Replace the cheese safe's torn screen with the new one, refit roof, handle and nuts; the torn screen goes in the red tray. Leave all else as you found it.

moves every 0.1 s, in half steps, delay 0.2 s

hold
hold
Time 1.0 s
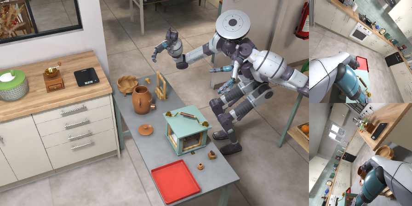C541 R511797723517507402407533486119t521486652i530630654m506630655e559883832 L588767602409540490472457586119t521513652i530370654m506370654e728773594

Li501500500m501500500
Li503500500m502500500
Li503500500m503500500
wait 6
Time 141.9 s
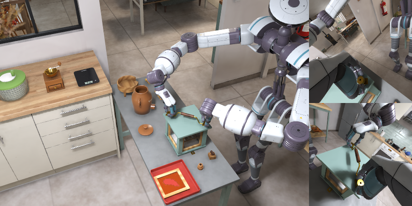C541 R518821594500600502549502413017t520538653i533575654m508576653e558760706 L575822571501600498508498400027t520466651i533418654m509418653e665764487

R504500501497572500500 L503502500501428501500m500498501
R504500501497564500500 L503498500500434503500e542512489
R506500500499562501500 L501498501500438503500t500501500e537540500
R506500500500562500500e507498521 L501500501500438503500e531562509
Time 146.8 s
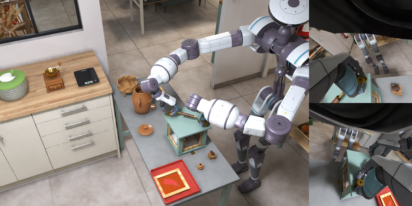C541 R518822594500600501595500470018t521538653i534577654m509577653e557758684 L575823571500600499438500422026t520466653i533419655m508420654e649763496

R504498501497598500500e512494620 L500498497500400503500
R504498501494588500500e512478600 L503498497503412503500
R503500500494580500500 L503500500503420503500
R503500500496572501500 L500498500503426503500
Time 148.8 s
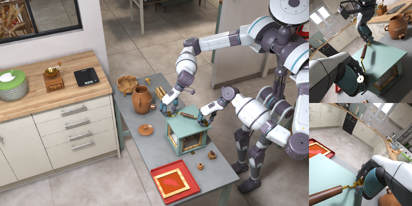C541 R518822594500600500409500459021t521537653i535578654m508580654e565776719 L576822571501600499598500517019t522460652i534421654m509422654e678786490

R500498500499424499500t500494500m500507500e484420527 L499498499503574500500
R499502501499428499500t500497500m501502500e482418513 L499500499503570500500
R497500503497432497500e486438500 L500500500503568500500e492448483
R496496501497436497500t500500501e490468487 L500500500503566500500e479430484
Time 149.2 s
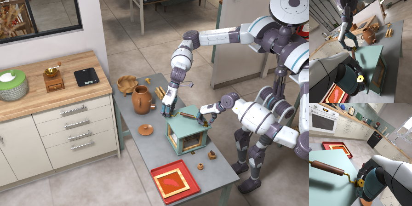C541 R519822594499600501446501416033t521531653i534584654m508586654e563764726 L576822571501600498592498462017t522460652i534421654m508423654e685777485

R499496501499436499500 L500500500501564499500
R499500501500434497500 L500500500501566499500
R500502500500428497500 L500500500501572499500e455500514
R499498499500422497500 L501500501501576499500
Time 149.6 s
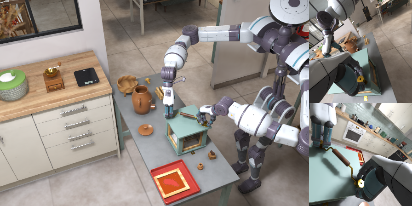C541 R518821594499600500499500400034t521531653i534585654m509586654e561758722 L576823570500600499557499418017t521460652i534422654m508423654e679767483

R499498499501416499500e486510415 L501500501500584497500
R499500499501406499500 L501500501499594499500
R499498499501396499500e486494375 L500502503499602499500
R501502499501392499500 L503502503497608497500e398496553
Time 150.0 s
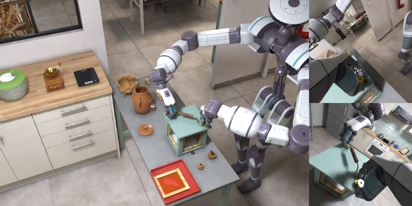C541 R518822594500600500548500412034t521531653i533586654m509586654e559761711 L575823570499600500509500400017t521460652i534422654m508423654e670768487

R501500499503390500500t500504500i500499501m500498501 L503500503497610497500
R501496499504390501500t500507500i500496501m500495501e506472367 L503502503497610497500e406484559
R503498500506406500500t500506500i500492501m500493501 L503502503496596499500t501488496i499505498m501505498
R504498499504444501500t500505500i500494500 L503500503496556499500t500498500i500501500m500501500e455480528
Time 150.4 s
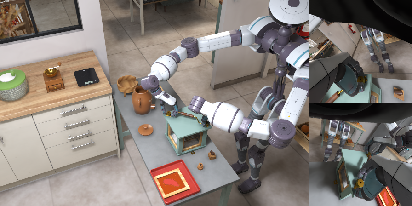C541 R518821594501600498599499484030t521533654i534585655m509581654e557757677 L575823571499600501428501431017t521461653i534423654m508424654e645767500

R504500501504478501500t500502500i500493500m500494500 L504500501496522499500t499500500i500499500m500499500
Rt501507498i500496498m500498498 Lt499500500e493488501
Rt502517495i499493497m500495497 Li500498500m500498500
R500500500501500501500t503525491i498491496m499492495 Lt500499499m500498500
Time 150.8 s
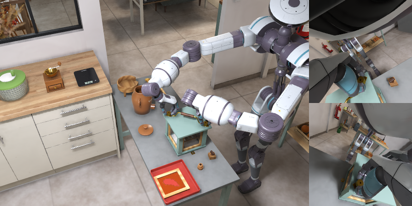C541 R518821594502600499598499520021t521535654i534577655m509576655e558756670 L575822571500600501408501462021t521465653i534423654m508424654e639764504

Lt500502499i500496500m500495500
Rt502523493i498490497m499491497 Lt501505499i500494500m500494500
Rt502523493 Lt501505500m501494500
Lt501503501m501496501
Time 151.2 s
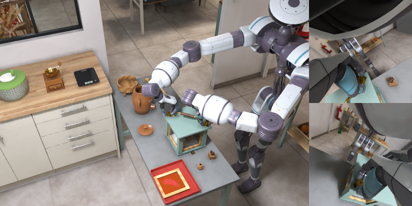C541 R518822594501600500598499520017t521538653i533576654m509576653e558756669 L575823571501600500408500462026t520466653i534420654m508420654e639764504

L500500500500498500500t500500501
R503498500500506500500 L500500500500494500500e501490496
R503498500500524500500 L501500501500476500500e511476483
R503498500501564501500e493510561 L503500500500436500500e540480463
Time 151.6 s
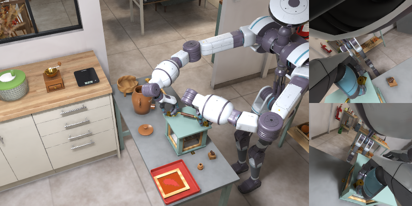C541 R518822594501600500598499520017t521538653i533576654m508576654e558756670 L575823571501600500408500461034t521470653i534415654m509415655e639763503

R503498500501596501500 L501500499501404501500
R504498501499608501500e495522626 L503500497501394501500
R504498501497608500500 L503500497501394501500e598520445
R504498501496606499500 L501498499501394501500
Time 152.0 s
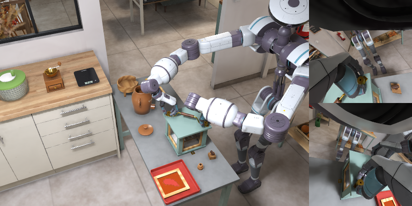C541 R518822594500600502598500478017t521538653i533576654m508576654e557758681 L575823571500600499432499426033t521469653i534415654m509415655e647761497

R504498501494604500500e514506627 L504500499503398503500
R504498501496594501500e512480609 L503496497501408504500
R504498501496582501500 L501496499501418504500
R503500500497576500500e510472569 L501500501503424503500
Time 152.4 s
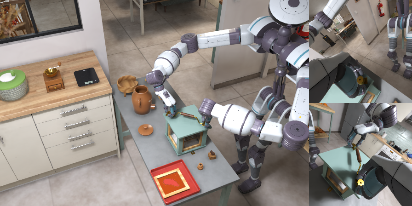C541 R518821594500600501545501411017t520538653i533576654m508576654e559758713 L576823570501600498513498401033t521469653i534415654m509415655e671762485

R503500500497570500500 L501502501503432503500
R503498500497564500500 L501500499501436504500
R504498499499562501500 L499502496500438503500m499503499e534530497
R504500499499562501500e507508521 L499504493499436501500e528562509
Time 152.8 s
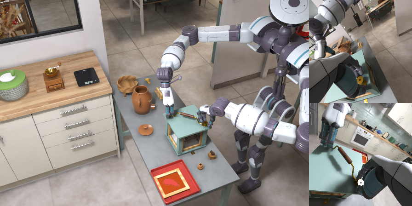C541 R518822594501600501497501400017t519539653i533576654m508577654e560754722 L576822571501600499558498418034t521469653i534415654m510413655e678760481

R504500499500564500500e511548514 L500504497499434501500e520582517
R504498499500566500500e513572501 L499502499499432501500e508578523
R503498497500572503500t505522493m500489495e516588485 L499498501499428501500t500497500i500501501m500502501
R503496497500582503500e520604463 L500498503499418501500t500493500i500505501m500506501
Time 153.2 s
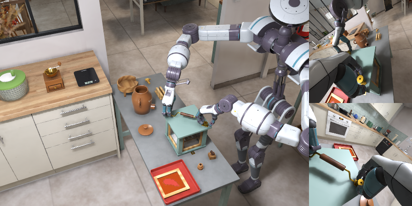C541 R518822594501600500447501415017t519539653i533576654m508578654e562760726 L576823571501600499592498460033t521469653i534415654m509416654e684775484

R503496497500586503500t504518494i499491497m500491496e514588446 L501500501497414503500i500508500m500505500
R501496499500562503500t501506498i500496499m500496499 L499500496497438503500t500495500m500501500
R501496499503530503500t499499500i500499500m499500500 L500502494497472500500t500495500i499501500
R503496497501506501500i499500500 Lt500498499i499502499m500502499
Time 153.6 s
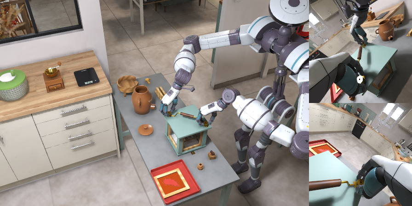C541 R518822594501600499412500453017t521540653i534577655m509578654e565775720 L576822572501600500599499511024t521464653i535421655m509418656e679782488

R501498499501492501500t499500500i499501500m500501500 L503502500497508500500t501489497i499506499m500507498
R501500501501462499500t500499500 L501504499499540499500t502482494i498511497m499510496
R501500501501430499500t500498500i500502500m500502500e498466547 L501502499499572499500t502478493i498514496m499511496
R501500501500418500500t500493499i500506499m500506499e493446547 L501502499501582499500m500509496
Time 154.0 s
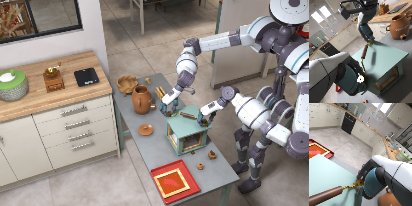C541 R519821594500600500409500459021t520537653i533579655m508580655e565776720 L576822571500600499598500517019t522461653i534422655m509422654e679782489

R501500501499422499500t501494500i500507499m501507499e489428534 L500502497501578499500i498514496m500509497
R500500500497428497500i500505500e484418518 L500502497503572500500
R496498501497432497500m501501500e484428504 L501502499503570500500e501462487
R497500503497434497500t501500500m500499500e487456493 L501502499501568499500
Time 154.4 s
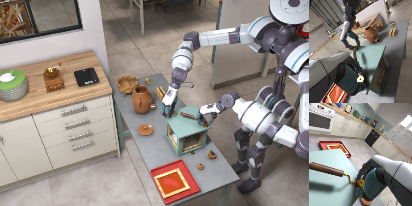C541 R519821594499600501447501415034t520531653i533585654m509586654e563761726 L576822571500600498592499461017t522460653i534422655m509423654e685774484

R496498501497434497500i500499500m500498500 L501502499501566499500
R497498500499434499500 L500502500501566499500
R499500499500432497500 L500502500501572499500
R499498499500426497500e489516441 L500502500501578499500
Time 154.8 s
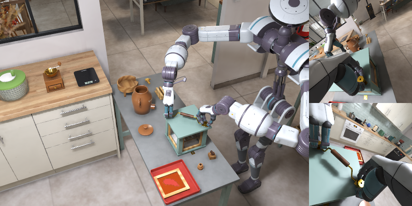C541 R518822594500600500494500400034t521531653i533585655m509586654e561758723 L576823571500600498562499422017t521460653i534423655m509422654e680770483

R499500499501420499500 L500502500500582497500
R499500499501410499500 L500502500500590497500
R499500499501400499500e486498381 L501502501500600497500e409500542
R499500499501396499500 L501502501499604499500
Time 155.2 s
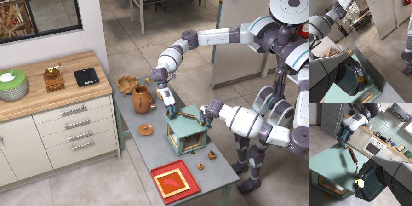C541 R518821594500600500542500409034t521531653i533585654m509585654e559760713 L575823571499600499516499401017t520460653i534423655m509422654e672771487

R500500497503398500500 L500502503499604499500e404476548
R503500497503396500500t500503500i500497500m500497500 L501502504499606499500
R500496497503394500500t500506500i500493500m500493500e506468376 L503502503499608499500t504480494i498510497m500508497e412478553
R503500500506420500500t500509500i500490500m500497501 L503502503497580497500t501491498i499505499m500504499
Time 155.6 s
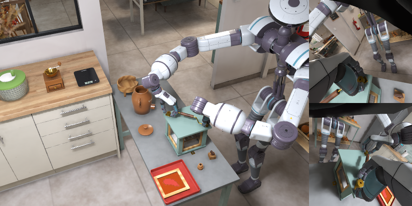C541 R518822594500600498593499463034t521531653i533585654m509585654e557760688 L575823571499600500444500417017t520461653i534424655m509423654e653770496

R503496500504460501500t500505500i500495500m500497501 L503502503497540497500t500499500i500499500m500499500e466478520
R503498500504488501500t500498500i501500500m500496500 L503502503499512499500t499500500e486474503
R501498499504504501500t501505498i500498499m500498499 L501502501500496500500t500499499i500499500m500498500e497478494
R501500499501538501500t502515496i499493498m500495497 L501502501500462500500t500499499i500499500m500498500e523492480
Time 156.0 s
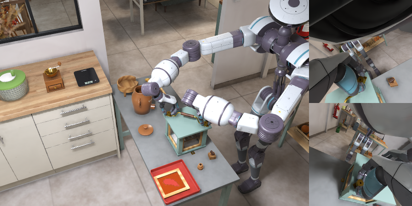C541 R518821594501600499598499519022t521536653i534577655m509579655e558755670 L575822571500600500408500461020t520464654i534423655m509423654e639764504

R501500501500580500500t501517496i499492498 L501502499500420500500t500500499i500497500m500497500
R503500503500604500500t501514496i499494498e492524615 L503500500501398501500t501504500i500493500m500494500
R503500503499608501500t502515496i498492498m499495498 L503498500501394501500t501506500i500492500m500493500
R504498501497606500500t504518495i498492498m499493498e504518634 L501496499503394503500t501505500i500495500m500495500
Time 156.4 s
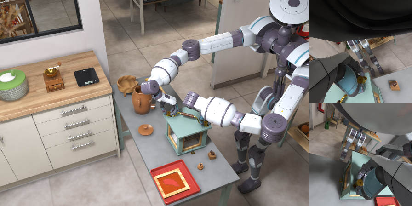C541 R518821593500600501599500490019t521538653i534577654m509576653e557757677 L575823570500600499424499435023t520464653i534422655m509420654e645763499

R504500501497606500500t505520494i498491497m499492497 L501498499503394503500t501502500m500499500
R504500501496600501500t505522493e514496622 L501498499503400503500
R504500501494588500500t505523493i498489497m500491497e514478602 L503498500504412504500
R504500501494580500500 L503496500504422504500
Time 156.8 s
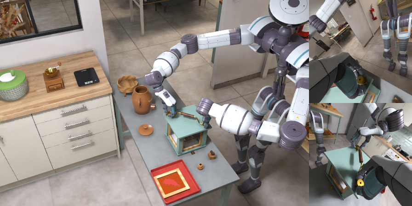C541 R518821594500600502562502421018t519538653i533576654m508576653e558760704 L575823571501600498493498400035t521470653i534415655m509414654e664765488

R506500500497574500500 L500498500503428503500
R506500500497566500500e505472548 L500500500501434504500e544508487
R503502500497562500500 L500502497500438503500m500501500e540536497
R506502500499562501500e507492527 L501502499501438501500e532558507
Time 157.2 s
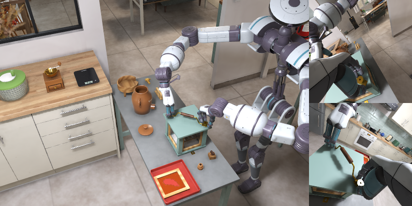C541 R518821594501600501505501400017t519538653i533576655m508577654e560755721 L576823571501600499552498415035t521470653i534415655m509414654e678763482

R506502500501564501500e510530518 L500502500500436503500e527572516
R504502499500566500500e511560509 L499504499499432501500m499498501e515574521
R504500499499566501500e514576497 L499500501499432501500i500501500m500499501
R504500499500576503500e517596477 L499498501497424503500t500496500i500505500m500504500
